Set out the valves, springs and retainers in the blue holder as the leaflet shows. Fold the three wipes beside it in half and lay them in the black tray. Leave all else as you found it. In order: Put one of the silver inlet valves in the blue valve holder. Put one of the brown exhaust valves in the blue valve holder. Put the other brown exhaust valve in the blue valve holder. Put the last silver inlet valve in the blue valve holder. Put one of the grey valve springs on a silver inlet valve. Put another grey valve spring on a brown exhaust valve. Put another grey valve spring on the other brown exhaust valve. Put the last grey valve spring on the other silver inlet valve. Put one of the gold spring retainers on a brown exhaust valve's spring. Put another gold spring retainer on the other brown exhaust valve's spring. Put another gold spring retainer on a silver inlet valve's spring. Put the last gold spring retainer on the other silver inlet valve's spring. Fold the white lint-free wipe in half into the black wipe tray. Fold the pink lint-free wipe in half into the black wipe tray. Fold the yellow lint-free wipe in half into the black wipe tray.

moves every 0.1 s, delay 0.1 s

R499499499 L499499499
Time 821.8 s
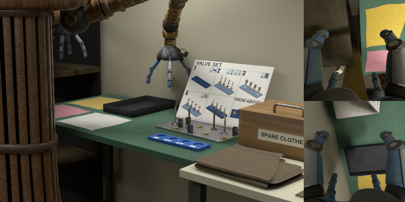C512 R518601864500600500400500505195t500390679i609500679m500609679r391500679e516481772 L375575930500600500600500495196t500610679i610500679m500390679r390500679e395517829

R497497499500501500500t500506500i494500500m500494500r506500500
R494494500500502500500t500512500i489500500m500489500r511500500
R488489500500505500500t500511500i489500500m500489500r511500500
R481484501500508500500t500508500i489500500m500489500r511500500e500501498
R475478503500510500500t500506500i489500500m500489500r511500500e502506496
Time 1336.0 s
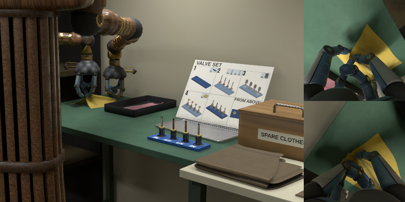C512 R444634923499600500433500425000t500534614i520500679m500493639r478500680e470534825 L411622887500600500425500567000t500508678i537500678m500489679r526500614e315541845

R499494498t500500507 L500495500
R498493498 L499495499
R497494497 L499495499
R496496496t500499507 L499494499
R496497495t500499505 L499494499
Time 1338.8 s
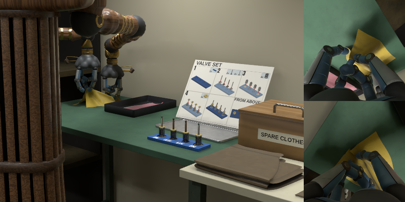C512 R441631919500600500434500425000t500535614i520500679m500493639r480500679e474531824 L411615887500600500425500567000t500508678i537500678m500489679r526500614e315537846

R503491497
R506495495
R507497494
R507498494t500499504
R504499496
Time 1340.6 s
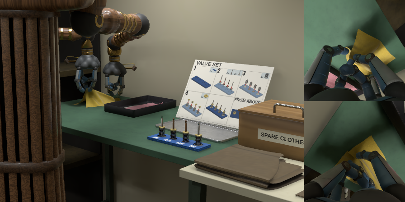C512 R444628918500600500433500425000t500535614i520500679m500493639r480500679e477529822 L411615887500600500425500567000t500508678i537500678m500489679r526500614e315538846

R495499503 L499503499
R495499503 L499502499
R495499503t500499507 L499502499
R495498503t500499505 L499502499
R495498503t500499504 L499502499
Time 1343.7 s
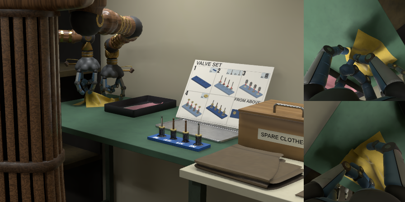C512 R441632922500600500433500425000t500535615i564500679m500493639r436500680e470532825 L411618887500600500425500567000t500508678i537500678m500489679r526500614e315539846

R499502498
R499502498i502500500
R499501499t500499505
Rt500499506
Rt500499507
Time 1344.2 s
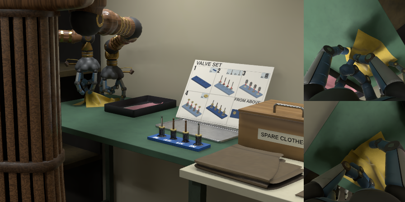C512 R441634922500600500434500425000t500535614i572500679m500493639r428500679e469533825 L411618887500600500425500567000t500508678i537500678m500489679r526500614e315539846

Rt500500507
hold
hold
hold
Ri507500500r492500500
hold
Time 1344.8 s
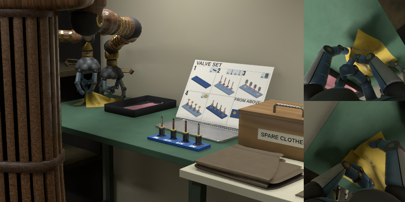C512 R441634922500600500433500425000t500536614i573500679m500493638r428500679e469533825 L411618887500600500425500567000t500508678i537500678m500489679r526500614e315539846

hold
hold
R500499498t500499507
hold
hold
hold
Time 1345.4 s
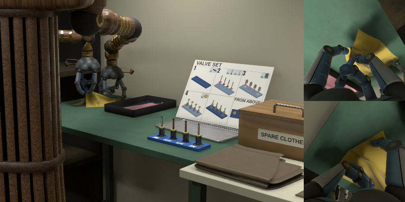C512 R441634922500600500433500425000t500536614i578500679m500493638r421500679e469533825 L411618887500600500425500567000t500508678i537500678m500489679r526500614e315539846

hold
Ri509500500r492500500
hold
Ri508500500
hold
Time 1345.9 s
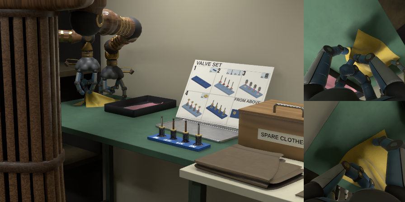C512 R441634922500600500433500425000t500535614i585500679m500493638r414500679e469533825 L411618887500600500425500567000t500508678i537500678m500489679r526500614e315539846

hold
hold
hold
hold
hold
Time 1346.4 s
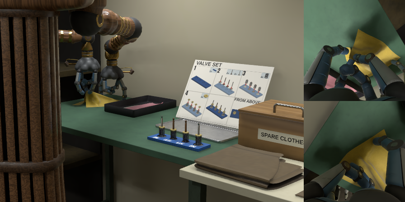C512 R441634922500600500433500425000t500535615i586500679m500493638r414500679e469533825 L411618887500600500425500567000t500508678i537500678m500489679r526500614e315539846

Ri507500500r494500500
hold
hold
hold
hold
Rt500499507
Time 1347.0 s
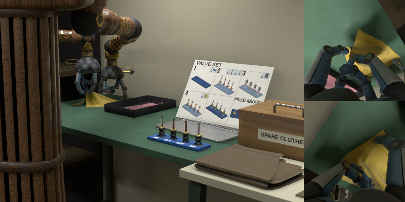C512 R441634922500600500433500425000t500535614i592500679m500492638r409500679e469533825 L411618887500600500425500567000t500508678i537500678m500489679r526500614e315539846

Rt500499507
Rt500499507
Rt500499505
Rt500499504
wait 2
R499496498
R499493498
R499491500
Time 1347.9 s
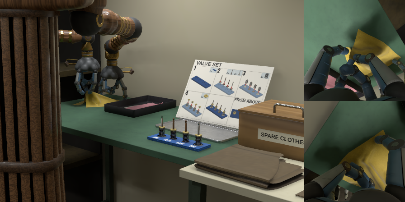C512 R441633922500600500433500425000t500535615i592500679m500493640r408500679e470532825 L411618887500600500425500567000t500508678i537500678m500489679r526500614e315539846

R498490501
R496491503
R496492504
R496493504
R497494503
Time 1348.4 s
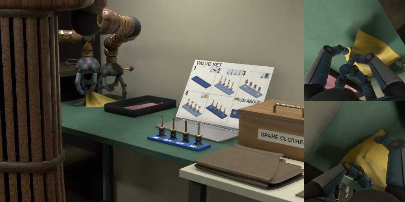C512 R440629924500600500433500425000t500535615i592500679m500493640r408500679e467531826 L411618887500600500425500567000t500508678i537500678m500489679r526500614e315539846

hold
R499498498
hold
hold
Ri489500501r511500501
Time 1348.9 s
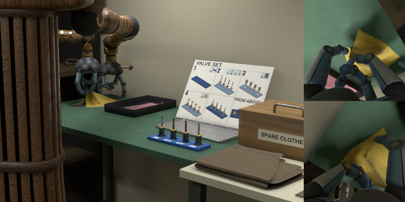C512 R439628925500600500433500425000t500535615i592500679m500493640r408500679e466531826 L411618887500600500425500567000t500508678i537500678m500489679r526500614e315539846

Ri486500501r514500501
Ri486500501r508500502
Ri486500500r506500502
Ri486500500r505500503
Ri488500500r507500502
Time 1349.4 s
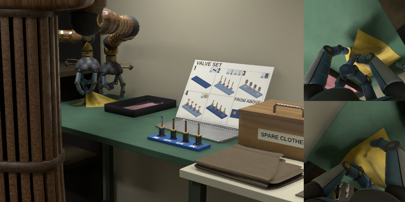C512 R439628925500600500433500425000t500535615i572500680m500493640r421500682e466531826 L411618887500600500425500567000t500508678i537500678m500489679r526500614e315539846

Rt500499505i489500500r508500502
Ri490500500r510500501
Rt500499506i491500500r510500501
Rt500500507i491500500r510500501
Ri491500500r510500500
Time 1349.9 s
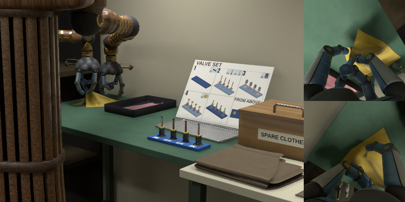C512 R439628925500600500433500425000t500535615i557500680m500493639r434500684e466531826 L411618887500600500425500567000t500508678i537500678m500489679r526500614e315539846

Ri491500500r510500500
Rt500499507i491500500r510500500
Ri491500499r509500500
Ri491500499r509500500
Rr509500499
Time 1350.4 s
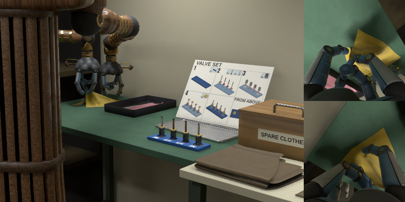C512 R439628925500600500433500425000t500535615i545500680m500493639r447500684e466531826 L411618887500600500425500567000t500508678i537500678m500489679r526500614e315539846

Rt500499506r509500500
Rt500499504r509500499
Rr509500499
Rt500499505r510500498
Rt500499506r510500498
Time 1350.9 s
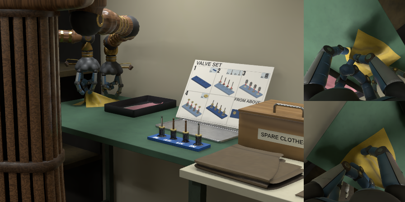C512 R439628925500600500433500425000t500535615i540500679m500493639r461500683e466531826 L411618887500600500425500567000t500508678i537500678m500489679r526500614e315539846

Rt500499507r510500498
Rr509500498
R499501499r509500498
R499504499501500500500r507500498
R499507498t500499505
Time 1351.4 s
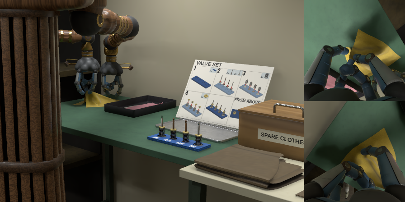C512 R439630925500600500434500425000t500535615i540500679m500493640r476500679e466532826 L411618887500600500425500567000t500508678i537500678m500489679r526500614e315539846

R500507498t500499504
R499505498
R499503498t500499505
R499502498t500499506
R500501498t500500507
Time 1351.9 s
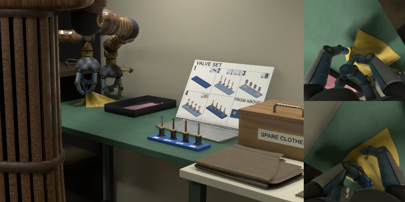C512 R439633925500600500434500425000t500535614i540500679m500492639r478500679e466534826 L411618887500600500425500567000t500508678i537500678m500489679r526500614e315539846

R500501499
R500501499
R499501498
Rt500499505
R499499498t500498504
hold
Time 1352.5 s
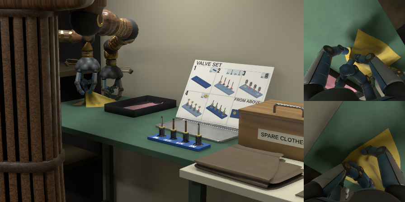C512 R440634925500600500433500425000t500535614i540500679m500493639r478500679e465535826 L411618887500600500425500567000t500508678i537500678m500489679r526500614e315539846

Rt500499505
Rt500500506
Rt500500507i495500500
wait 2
Rt500499507
Rt500499505
Rt500498504
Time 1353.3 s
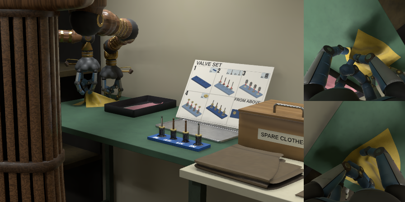C512 R440634925500600500433500425000t500535615i536500679m500493640r478500679e465535826 L411618887500600500425500567000t500508678i537500678m500489679r526500614e315539846

hold
Rt500499505
Rt500500506
Rt500500507
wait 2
Rt500499507i494500500
Rt500499505
Rt500499504
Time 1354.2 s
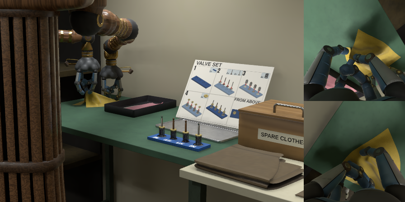C512 R440634925500600500433500425000t500535615i533500680m500493640r478500679e465535826 L411618887500600500425500567000t500508678i537500678m500489679r526500614e315539846

hold
Rt500499505
Rt500499506
Rt500499507
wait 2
Ri493500500
Rt500499504
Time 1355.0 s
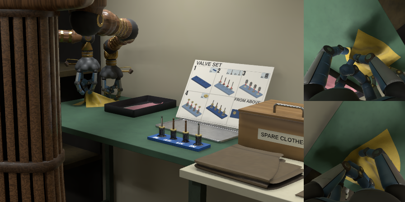C512 R440634925500600500433500425000t500535615i532500679m500493640r478500679e465535826 L411618887500600500425500567000t500508678i537500678m500489679r526500614e315539846

hold
Ri496500499
Rt500499505 L499500499
Rt500499506
Rt500500507
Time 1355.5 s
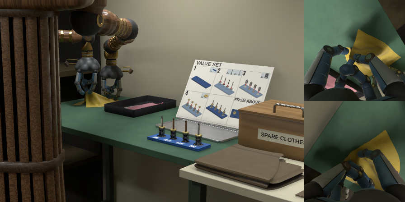C512 R440634925500600500433500425000t500535614i527500680m500493639r478500679e465535826 L411619887500600500425500567000t500508678i537500678m500489679r526500614e315539845

hold
hold
R499498498 L499496499
R499496498t500499504 L499494499
R499494499 L499492499
R499494499 L499492499
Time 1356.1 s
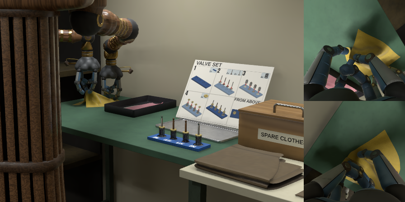C512 R439633925500600500434500425000t500535615i525500679m500493640r478500679e465534826 L411617887500600500425500567000t500508678i537500678m500489679r526500614e315539846

R499494498t500499505 L499492499e504494501
R500494497t500499506 L499492499
R500494497498500502500t500499507 L500492499
R500494497496500503500 L500492499
R499495496496500504500 L499492499
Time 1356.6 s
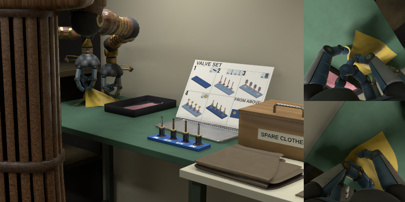C512 R440630924498600498433497425000t500535615i525500679m500493639r478500679e465534826 L411613887500600500425500567000t500508678i537500678m500489679r526500614e315536846

R499495495495500504500 L498492499
R501495495494500504500t500499505 L499492499
R500494495494500505500t500499504 L499492499
R500495495495500504500 L499492499
R499496493495500504500t500499505 L499493499
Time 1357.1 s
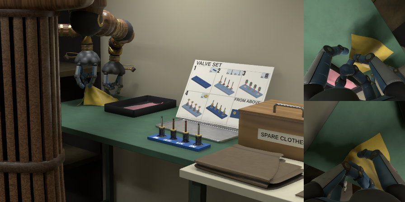C512 R440628923489599488434484426000t500535615i525500679m500493640r478500679e454537829 L411609888500600500425500567000t500508678i537500678m500489679r526500614e315534846

R499497492497500503500t500499506e450512506 L500493499
R497498492t500500507 L499492499
hold
R500497493500500499500 L500498498
hold
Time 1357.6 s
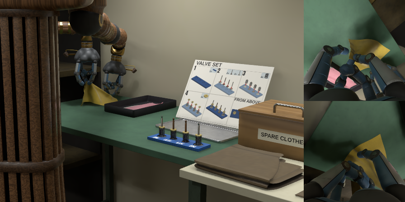C512 R440628923485598484435478427000t500535615i525500679m500493639r478500679e443539830 L411606888500600500425500567000t500508678i537500678m500489679r526500614e315533846

Rt500499505
Rt500498504 L499499499
hold
Rt500499505e493502500
Rt500500506
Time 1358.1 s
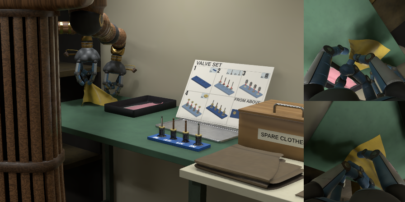C512 R440628923485598484435478427000t500535614i525500679m500493639r478500679e442539830 L411606888500600500425500567000t500508678i537500678m500489679r526500614e315533846

Rt500500507
hold
Rt500499507
hold
Rt500499505e505501499
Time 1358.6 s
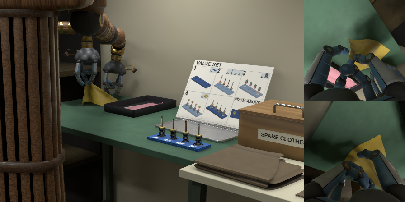C512 R439628923485598484435478427000t500535615i525500679m500493640r478500679e441539830 L411606888500600500425500567000t500508678i537500678m500489679r526500614e315533846

R499498493501500499500t500499504e525502496
R499499490502500498500e548500495
R500498488502500499500t500499505
R499499489502500499500t500499506
R498499491502500499500t500499507
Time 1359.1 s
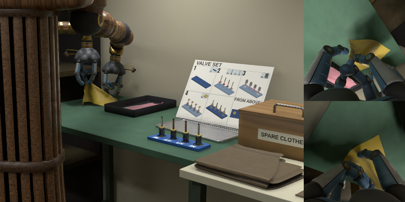C512 R439628920488598486435482427000t500535615i525500679m500493639r478500679e462538827 L411606888500600500425500567000t500508678i537500678m500489679r526500614e315533846

R497499493502500499500
R498499495
hold
R499499497500500500500t500499505
Rt500499504
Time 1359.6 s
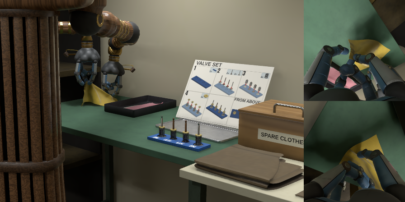C512 R439628919490599489434485426000t500535615i525500679m500493640r478500679e467538825 L411606888500600500425500567000t500508678i537500678m500489679r526500614e315533846

R499499498
Rt500499505i506500500r494500500
Rt500499506
Rt500500507i506500500r494500500
Ri506500500r494500500
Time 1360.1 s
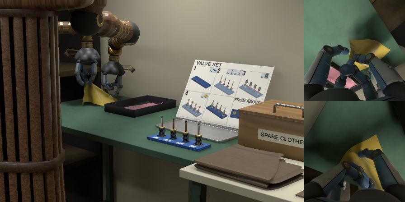C512 R439628918490599489434485426000t500535614i529500679m500493639r474500679e467538825 L411606888500600500425500567000t500508678i537500678m500489679r526500614e315533846

Rr493500500
hold
Rt500499505
Rt500498504
hold
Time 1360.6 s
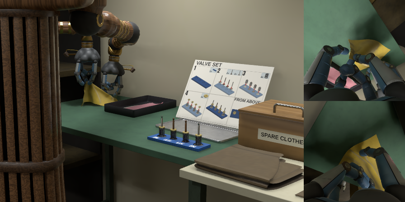C512 R439628918490599489434485426000t500535614i535500679m500493639r466500679e467538825 L411606888500600500425500567000t500508678i537500678m500489679r526500614e315533846

Rt500499505
Rt500500506
Rt500500507
hold
Rt500499507
hold
Rt500499505
Rt500499504
hold
Rt500499505
R499500499t500499506
R499503499t500499507
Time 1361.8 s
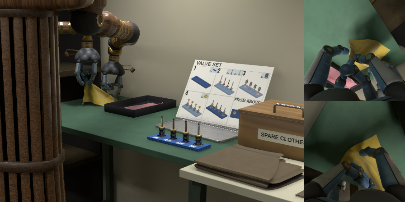C512 R439629919490599489434485426000t500535615i535500679m500493639r466500679e466538825 L411606888500600500425500567000t500508678i537500678m500489679r526500614e315533846

R499506500
R499506500
R498505500
R499503499t500499505
R499502498t500499504
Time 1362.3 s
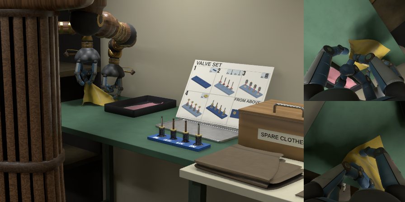C512 R439632920490599488434484426000t500535615i535500679m500493640r466500679e463540826 L411606888500600500425500567000t500508678i537500678m500489679r526500614e315533846

R499501498
R499501498t500499505
R499501498t500499506
R499501498t500500507
R499501498
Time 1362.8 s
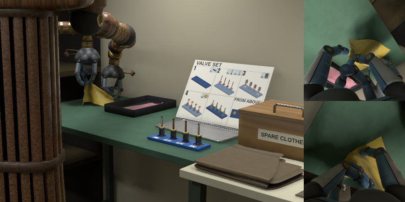C512 R439633920490599489434485426000t500535615i535500679m500493639r466500679e462541826 L411606888500600500425500567000t500508678i537500678m500489679r526500614e315533846

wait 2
Rt500499505i500499500
Rt500498504
Rr505500500
Rt500499505
Rt500499506i501499499r504500500
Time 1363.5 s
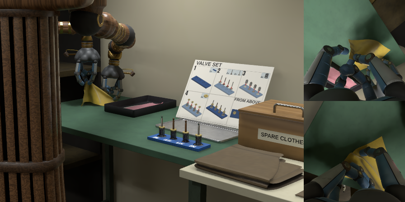C512 R439634920490599489434485426000t500535614i535500679m500493639r468500679e461541826 L411606888500600500425500567000t500508678i537500678m500489679r526500614e315533846

Rt500500507i501499500r504500500
Rr502500500
hold
Rt500499507i499500500
Rt500499505r499500500
R499499497t500498504
Rr498500499
Rt500499505r498500500
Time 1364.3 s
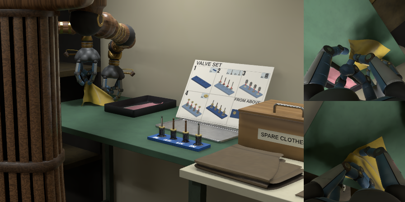C512 R439634920490599489434485426000t500534614i534499679m500493639r470500678e462541826 L411606888500600500425500567000t500508678i537500678m500489679r526500614e315533846

Rt500500506i500501500
Rt500500507r500500501
Ri501502501r504500500
Rr506500500
Rt500499507i501500500r506500500
Rt500499505i500499500r506500500
Rt500498504
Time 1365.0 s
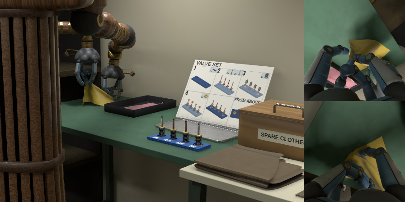C512 R438634920490599489434485426000t500535615i535500679m500493640r475500679e461541826 L411606888500600500425500567000t500508678i537500678m500489679r526500614e315533846

hold
Rt500499505r502501499
Rt500500506r500501499
Rt500500507r499501499
Rr498500500
Ri501500500
Rt500499507r499499501
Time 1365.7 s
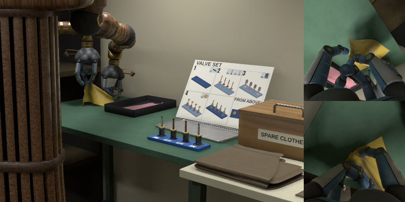C512 R439634920490599489434485426000t500535615i534500679m500493640r476501678e461541826 L411606888500600500425500567000t500508678i537500678m500489679r526500614e315533846

Rt500499504i502500500
Rr505500500
Ri494500501r506499500
Rt500499505i494500500r506499500
Rt500499506i494500500r506499500
Rt500499507i492499499r502500500
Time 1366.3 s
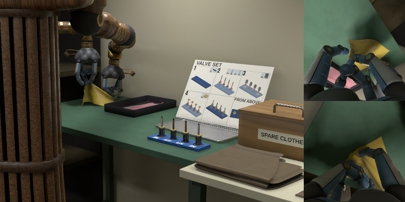C512 R439634920490599489434485426000t500535615i531500679m500493639r482500679e461541826 L411606888500600500425500567000t500508678i537500678m500489679r526500614e315533847

Ri492499498r499500499
Ri498500499r496501499
Ri503500500r494501500
Rt500499505r497501501
Rt500499504r500500501
